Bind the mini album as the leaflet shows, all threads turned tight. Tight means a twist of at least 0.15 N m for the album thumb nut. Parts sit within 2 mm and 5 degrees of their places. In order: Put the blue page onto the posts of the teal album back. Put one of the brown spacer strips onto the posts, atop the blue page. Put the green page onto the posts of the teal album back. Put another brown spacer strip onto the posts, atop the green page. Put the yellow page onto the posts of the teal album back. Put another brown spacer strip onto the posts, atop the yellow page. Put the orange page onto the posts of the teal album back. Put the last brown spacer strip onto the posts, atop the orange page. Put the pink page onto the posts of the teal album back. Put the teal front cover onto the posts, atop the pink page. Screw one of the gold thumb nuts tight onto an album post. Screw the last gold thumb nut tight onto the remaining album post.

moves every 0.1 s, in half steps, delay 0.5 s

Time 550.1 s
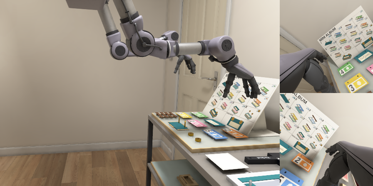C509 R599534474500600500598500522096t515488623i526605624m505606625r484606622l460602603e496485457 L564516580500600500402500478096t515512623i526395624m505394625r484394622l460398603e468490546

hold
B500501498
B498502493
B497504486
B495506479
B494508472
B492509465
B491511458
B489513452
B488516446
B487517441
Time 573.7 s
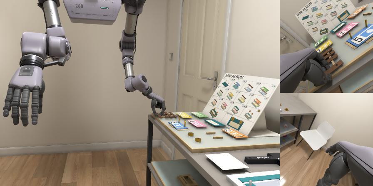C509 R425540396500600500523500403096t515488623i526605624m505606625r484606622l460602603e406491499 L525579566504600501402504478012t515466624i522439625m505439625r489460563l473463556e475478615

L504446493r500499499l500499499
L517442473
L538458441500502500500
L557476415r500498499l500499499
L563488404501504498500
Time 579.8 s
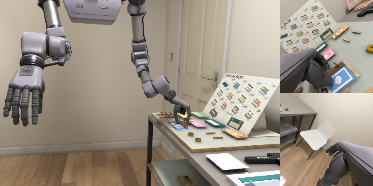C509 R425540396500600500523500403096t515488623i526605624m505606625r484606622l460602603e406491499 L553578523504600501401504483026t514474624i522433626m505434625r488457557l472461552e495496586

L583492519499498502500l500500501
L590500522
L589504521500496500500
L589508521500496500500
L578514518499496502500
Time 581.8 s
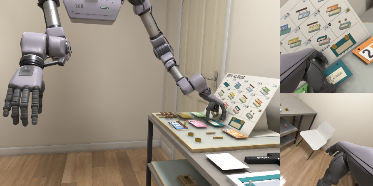C509 R425540396500600500523500403096t515488623i526605624m505606625r484606622l460602603e406491499 L600575534501600500402501478067t515495625i524412626m505414625r489460566l473463559e530486584

hold
L497500503
L484494513
L470490527m500501500
L461490556m500502500
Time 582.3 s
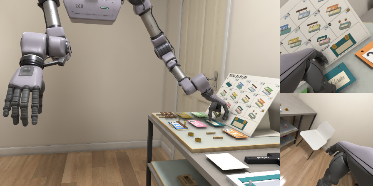C509 R425540396500600500523500403096t515488623i526605624m505606625r484606622l460602603e406491499 L602575534502600500402502478068t515495625i524412626m505412625r489460566l473463559e531486583

L464494579
L467498597
L471502601
L475504596
L480504587
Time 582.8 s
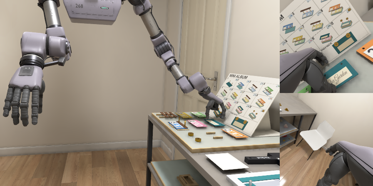C509 R425540396500600500523500403096t515488623i526605624m505606625r484606622l460602603e406491499 L597573540502600500402502478069t515495625i524412626m505410625r489460566l473463559e530482591

L484502573
L486502558
L489500538
L494500523
L498500512
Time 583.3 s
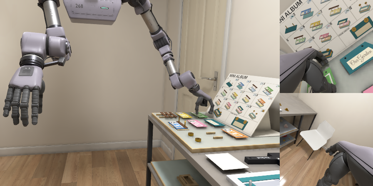C509 R425540396500600500523500403096t515488623i526605624m505606625r484606622l460602603e406491499 L591573563502600500402502478069t515495625i524412626m505411625r489460566l473463559e530472607

hold
hold
hold
hold
hold
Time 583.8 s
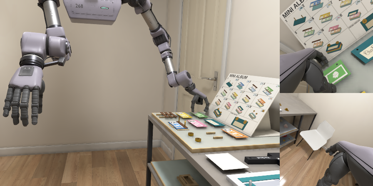C509 R425540396500600500523500403096t515488623i526605624m505606625r484606622l460602603e406491499 L588573575501600500402501478069t515495625i524412626m505411625r489460566l473463559e529466613

hold
L500510500
L500522500
L498526499
L500522497
L500514500
L500510500
L500506500
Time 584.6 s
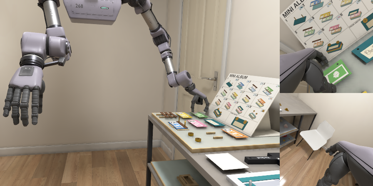C509 R425540396500600500523500403096t515488623i526605624m505606625r484606622l460602603e406491499 L589575575501600500402501478069t515495625i524412626m505411625r489460566l473463559e528468613

hold
L500500500
hold
Li500501500m500502500
Lt500496500i500504500m500505500
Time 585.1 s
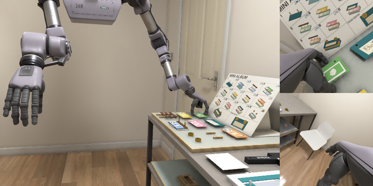C509 R425540396500600500523500403096t515488623i526605624m505606625r484606622l460602603e406491499 L588579575501600500402501478069t515495625i524412626m505411625r489460566l473463559e526472610

Lt500493500i499508500m500508500
Lt500490500i499509500m500505500
Lt500497500i500504500m500505500
Lt500500499i500500499m500501500
Lt501495500i500502500m500503500r500500499l500500499
Lt501492500r500500497l500500497
Lt501491500i500504500m500504499
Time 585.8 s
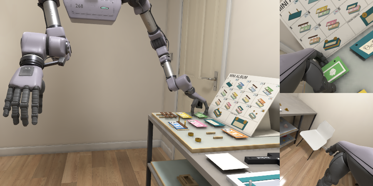C509 R425540396500600500523500403096t515488623i526605624m505606625r484606622l460602603e406491499 L588579575501600500402501478059t515491625i524417626m505417625r489460566l473463559e525472610

Li500505500r500500497
Lm500505499r500500497l500500498
Ll500500498
Lt500493499r500500497l500500498
hold
